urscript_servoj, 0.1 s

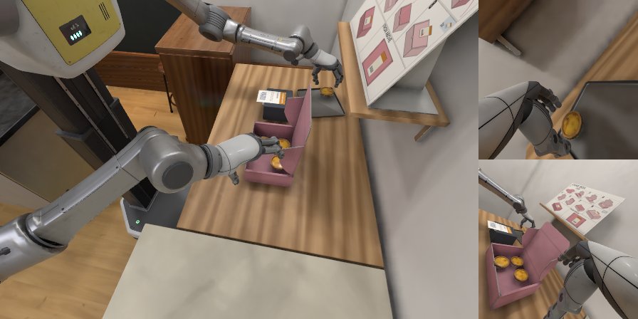R joints 19 49 -36 125 39 -44 14, 581 -153 1037, 27 27 -93, 65 66 38, 104, tips 9 -10 133, 25 113 135, 6 113 135, -12 113 131. L joints 27 34 -19 67 27 -35 3, 771 450 886, 27 13 -95, -95 18 -25, 67, tips 12 -9 134, 25 -92 136, 7 -92 136, -11 -93 131. Torso joints 874. Base. Camera 642 -453 1478, -18 56 -81, 96 27 -3
servoj([0.3253, 0.8544, -0.6244, 2.1867, 0.6785, -0.7676, 0.2526]) # right
rq_move(0) # right
set_thumb([0.009, -0.010, 0.133]) # right
set_index([0.025, 0.113, 0.135]) # right
set_middle([0.006, 0.113, 0.135]) # right
set_ring([-0.012, 0.113, 0.131]) # right
servoj([0.4665, 0.5917, -0.3271, 1.1719, 0.4792, -0.6084, 0.0555]) # left
rq_move(91) # left
set_thumb([0.012, -0.009, 0.134]) # left
set_index([0.025, -0.092, 0.136]) # left
set_middle([0.007, -0.092, 0.136]) # left
set_ring([-0.011, -0.093, 0.131]) # left
set_torso([0.874])
set_base([0.000, 0.000, 0.0000])

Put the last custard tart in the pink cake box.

servoj([0.3262, 0.8546, -0.6248, 2.1839, 0.6808, -0.7660, 0.2512]) # right
set_index([0.025, 0.112, 0.135]) # right
servoj([0.5251, 0.5839, -0.3627, 1.0968, 0.5378, -0.6520, 0.0323]) # left
rq_move(82) # left
set_thumb([0.011, -0.007, 0.134]) # left
set_index([0.024, -0.095, 0.136]) # left
set_middle([0.007, -0.096, 0.136]) # left
set_ring([-0.011, -0.096, 0.131]) # left
